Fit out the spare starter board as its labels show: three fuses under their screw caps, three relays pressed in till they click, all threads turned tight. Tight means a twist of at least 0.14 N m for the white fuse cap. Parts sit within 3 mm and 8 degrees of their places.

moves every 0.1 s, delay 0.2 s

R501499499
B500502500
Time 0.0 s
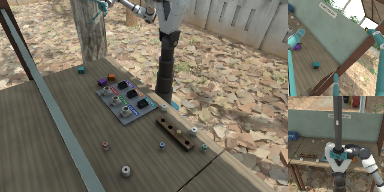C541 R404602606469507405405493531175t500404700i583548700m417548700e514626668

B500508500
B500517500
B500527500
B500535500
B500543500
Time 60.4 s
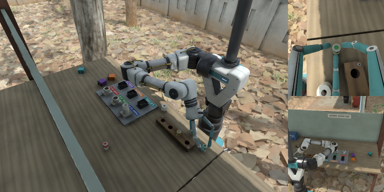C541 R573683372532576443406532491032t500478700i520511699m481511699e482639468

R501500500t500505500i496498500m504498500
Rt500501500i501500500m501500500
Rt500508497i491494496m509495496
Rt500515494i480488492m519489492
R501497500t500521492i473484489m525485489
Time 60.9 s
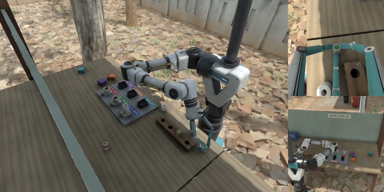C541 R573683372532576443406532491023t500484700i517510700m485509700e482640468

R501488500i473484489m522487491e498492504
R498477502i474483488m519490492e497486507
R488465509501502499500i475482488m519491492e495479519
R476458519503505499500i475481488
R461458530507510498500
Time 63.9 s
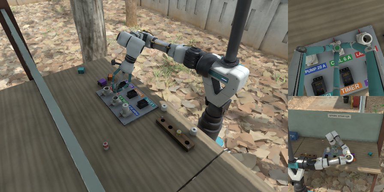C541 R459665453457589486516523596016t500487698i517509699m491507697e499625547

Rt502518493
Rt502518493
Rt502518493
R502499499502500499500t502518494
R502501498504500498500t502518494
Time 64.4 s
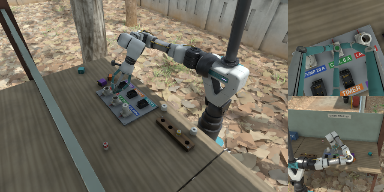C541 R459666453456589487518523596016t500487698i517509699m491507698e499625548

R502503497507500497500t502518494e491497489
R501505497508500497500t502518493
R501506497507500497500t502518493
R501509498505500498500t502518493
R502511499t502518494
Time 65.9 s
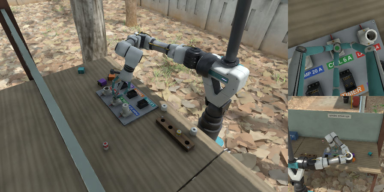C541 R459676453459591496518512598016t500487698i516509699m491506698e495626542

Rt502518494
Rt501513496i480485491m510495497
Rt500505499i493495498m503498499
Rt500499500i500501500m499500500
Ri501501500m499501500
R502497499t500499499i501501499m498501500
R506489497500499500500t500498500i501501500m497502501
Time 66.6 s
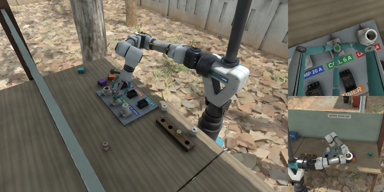C541 R459676453459591496518513597018t500485698i518509699m490506698e495626543

R512479494501497499500t500494500i504502500m492505501
R526473486503493497500t500488501i509505500m487508501
R541474477505488495500i506504500m489506501e486488475
R556479468507484494500t500494501i502502500m493503501e481486465
R565484464508482494500t500498501e479485458
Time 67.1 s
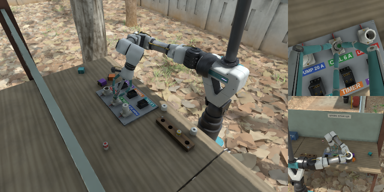C541 R461672452460592496517512598029t500480698i521512699m485510698e494625540

R570488462507482493500e480482453
R571492461507482493500t500499500e482477450
R572494461506482492500e487469448
R572495461506482493500e489468445
R572497461505483493500e491473441
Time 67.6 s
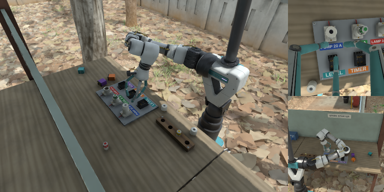C541 R488665438469595496493501600045t500471700i525515699m475514700e486617522

R572499462505483493500
R572500461505482492500m499501500
R572501462504482492500
R572502461504481492500e502493429
R572504461503481492500e507496428
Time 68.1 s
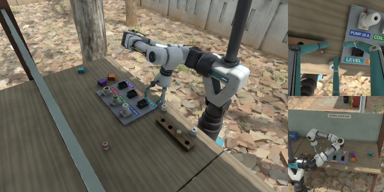C541 R517665423479598498468495595046t500470699i525515699m475514700e482606495

R571505461503481492500e511498429
R571508462502480491500e515503431
R567511464502479491500
R562516467502479491500
R548522474501482492500
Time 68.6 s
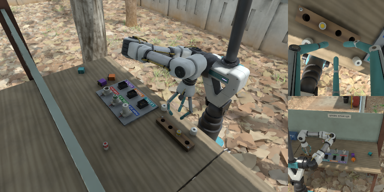C541 R547667407490599499443495582046t500470699i525515699m474515700e487603464

R533525482500487494500
R519519491499492496500
hold
R504504499
hold
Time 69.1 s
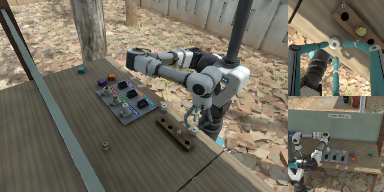C541 R566675398500600500426499567046t500470699i525515699m474515700e492610445

R501500500
hold
R501501500
R501506499
R500511499
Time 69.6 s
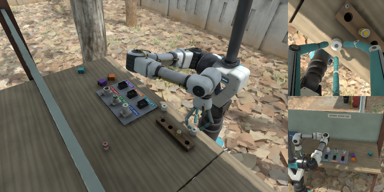C541 R567676398501600500425501566046t500470699i525515699m474515700e492611445

R501514499
R501515500
R502515500
R501513500
R501510499
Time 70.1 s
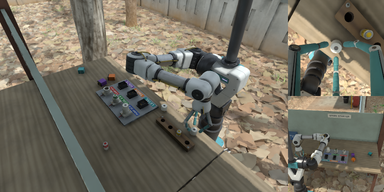C541 R567681398501600500425501566046t500470699i525515699m474515700e492613445

R501507500
hold
hold
hold
hold
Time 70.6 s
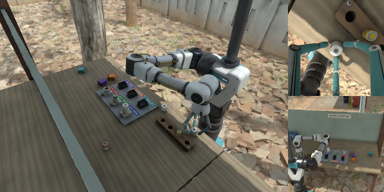C541 R567685397501600500425501566046t500470699i525515699m474515700e491616445

Rt500505500i497498500m504497500
hold
Rt500505500i497498500m504497500
Rt500505500i497498500m505498500
Rt500505500i497498500m505498500
Rt500505500i497498501m505498500
Rt500501499i499500500m502499499
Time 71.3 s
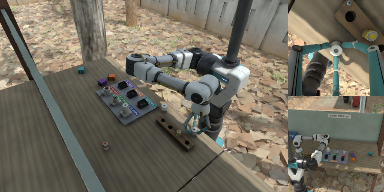C541 R566685397501600500425501566035t500477699i521512699m479512700e491616445

Rt500508497i490494497m511493496
Rt500516495i480489492m520487492
Rt500521493i474485489m526484489
R499494501
R496486503t500512496i482490494m518489493
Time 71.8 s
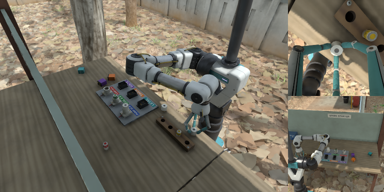C541 R566685397501600500425501566031t500480699i520511699m482511699e491616445

R485478508501499501500
R471474517501496501500
R455474525500493500500
R443475532500490500500e477500572
R435478536500488500500e479504581
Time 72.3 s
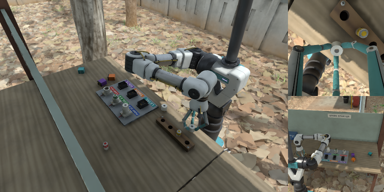C541 R562680400500600500424500565029t500481698i520511699m482511699e489613449

R432480538500487501500e484506584
R431482538501486501500
R431483538501486501500
R431484538501486501500
R431485538501486501500i481491494e506502575
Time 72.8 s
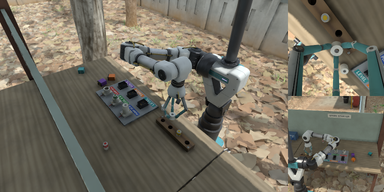C541 R536671413500600499415501552029t500481698i520511699m482511699e481615481

R430486539501485501500e511497571
R430486539500485501500t500512497
R430487539500485501500m519490493
R430488539500484501500
R431489539501484501500
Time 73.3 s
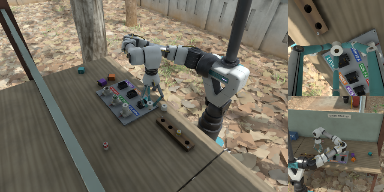C541 R506665428500600500406500534029t500481698i519512699m482511699e482616510

R431490539501483501500
R432491538501483501500t500513496i480490493m520489493e511504528
R434493537500482501500t500515495i478488491m523487491e510502523
R442497532500482501500t500513496i480490493m520489493
R453502526500484501500t500515495i478488491m523487491
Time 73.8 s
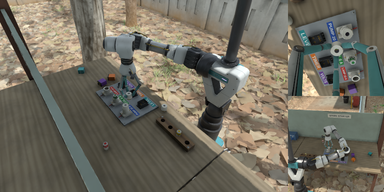C541 R477661443500600500401500512029t500481699i519512699m482511699e487619526

R468505518501488501500t500517495i475487491m526486490
R483504510501493501500t500512497i481491494m519490493
hold
hold
hold
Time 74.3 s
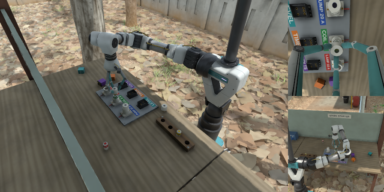C541 R458662453500600500400500492029t500481698i519511699m482511699e489620530

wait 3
R502498499
hold
hold
R502502499
R503507500499500501500
R503511500
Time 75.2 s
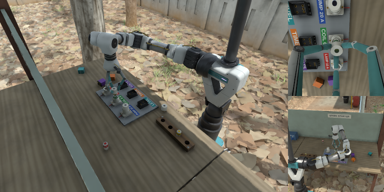C541 R458662453500600501400500491029t500481699i519512699m482511699e489620530

R503513501
R502513501
R501513500
R501512500
R502511500
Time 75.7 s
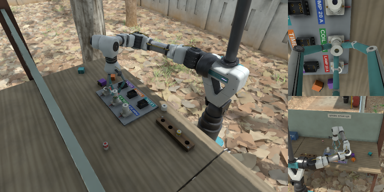C541 R458667453499600500400499491029t500481699i519512699m482511699e489622532

R502508499
R502505499500502500500
R502502499500513500500
R502500499500526500500
R502499499500543500500i479490492m521489492
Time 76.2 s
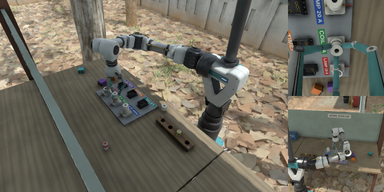C541 R458672453499600500400499493029t500481699i519512699m482511699e490624533

R502499498500556500500t500513496i478489492m522488492e500499500
R502499498500565500500
R502499498500568500500t500511497i480491493m519490493
R502499498500569500500
R501499498500570500500t500513497i477489492m522488492e500499500
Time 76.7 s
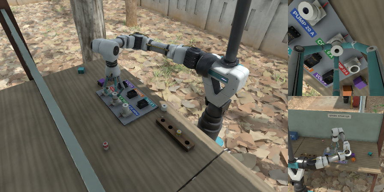C541 R458672453499600500417499556029t500481699i519512699m482512699e489623533

R501499499500570500500t500515495i474488490m524486490
R501499499500570500500t500516495i471486489m526484489
R501499499500570500500t500513496i475489491m523486491
R501499499500570500500t500511497i478491493m520488493
R501499499500570500500t500513496i475489491m522486491e501500502
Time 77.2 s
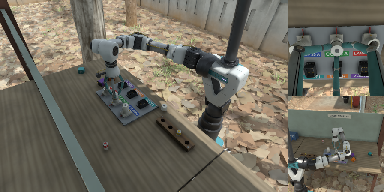C541 R458672453500600501490499600029t500482699i520512699m483512699e489623532

R501499500500570500500t500515495i472488489m525485490
R501498500500570500500t500517494i471487488m526484489
R502498500500570500500
R502498500500570500500i471488489
R502498500500570500500e501500502
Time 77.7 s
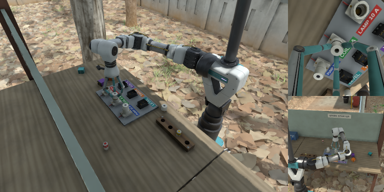C541 R457672453501600500583499556029t500481699i520511699m483512699e489623532

R502498500500570500500
R502498500500570500500
R502498500500570500500
R502498500500568500500e502497503
R502498500500560500500
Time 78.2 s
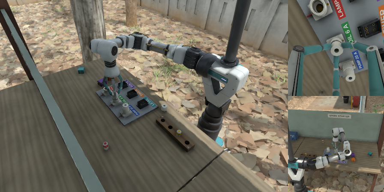C541 R457672453501600500592499462029t500481699i520511699m482511699e489623532

R502498499500550500500
R502498499500533500500
hold
hold
hold
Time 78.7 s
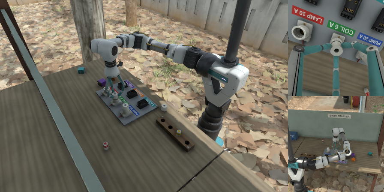C541 R457672453501600500544499410029t500481699i519511699m482511699e490622533

Ri471489489m526487490
hold
Rt500509498i485494496m514493496
Rt500499500i500499500m500499500
Ri501500500m499500500
R502498499t500499500i501501500m499501500
R502498499500493500500t500499500i501502500m499501500
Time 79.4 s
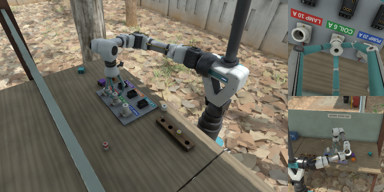C541 R457672453501600500541499409032t500479699i520511699m481511700e490622533

R502498499500481500500t500498500i502502500m498502500
R502498499500465500500t500494500i504503500m496503500
R501498499500450500500t500494500i503501500
R501499499500439500500t500496500i501501500
R501499499500433500500t500499500m499501500
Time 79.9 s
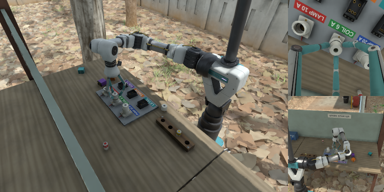C541 R457672453501600500562499421042t500473699i524514699m477513700e490622533

R502499499500431500500e500500500
R502498499500431500500m499500500
R502498500500430501500i501500500
R502499500500430500500
R502500500500430500500
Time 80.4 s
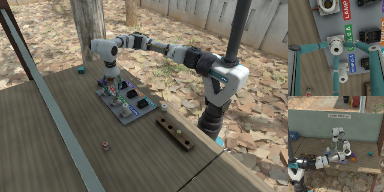C541 R458672453501600500600499503045t500471699i524514699m475514700e489622532

R503499500500430500500
R503498500500430500500e501500502
R503498500500430500500
R502499500500430500500
R502499500500430500500
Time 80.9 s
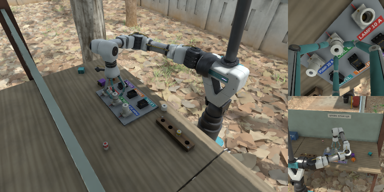C541 R458672453500600501553499585045t500471699i525514699m475514700e489623532

R501499500500430500500
R502498500500431500500
R501498500500431500500e501499502
R501499500500430500500
R501499500500430500500
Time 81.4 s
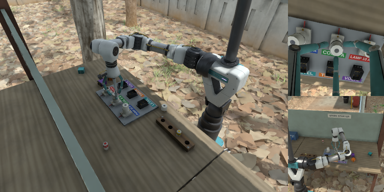C541 R458672453500600501460499591045t500471699i525514699m475514700e489624532

R502499500500430500500
R502498500500435500500
R501498500500444500500
R501498500500459500500
R501499500500476500500
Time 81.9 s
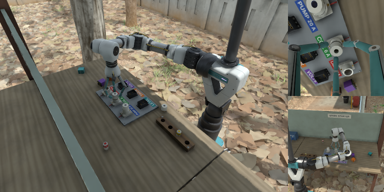C541 R458672453499600500404499528045t500471699i525514699m475514700e489624533

hold
hold
hold
hold
Rt500502500i498499500m503498500
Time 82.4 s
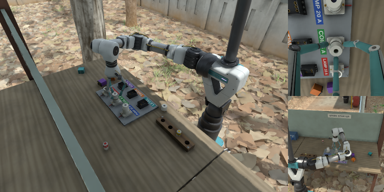C541 R458672453499600500400499491045t500471699i525514699m475514700e489624533

Rt500504500i496498500m505497500
Rt500504500
Rt500504500i496498500m505497500
Rt500504500i496498500m501500499
Rt500504500
Rt500504500i496498500
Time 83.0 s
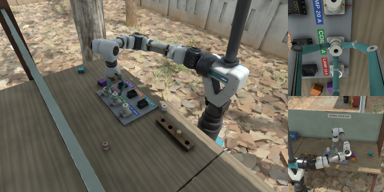C541 R458672453499600500400499492035t500476699i520512699m479512700e489624533

Rt500501500i499499500m502499500
Rt500508498i490494497m512493497
Rt500515494i480488492m522488492
R502498499500502500500t500517494i478487491m523487491
R502498499500512500500t500513496i482490494m518490494
R501498499500526500500e501496501
R501498499500543500500i482491494
R501498499500556500500
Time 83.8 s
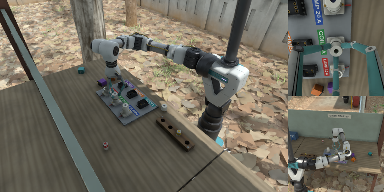C541 R458672453499600500400499495029t500480698i518510699m481511699e489624533

R502498500500564500500
R502498500500567500500
R502498500500568500500
R502498500500569500500
R502498500500569500500e500499500
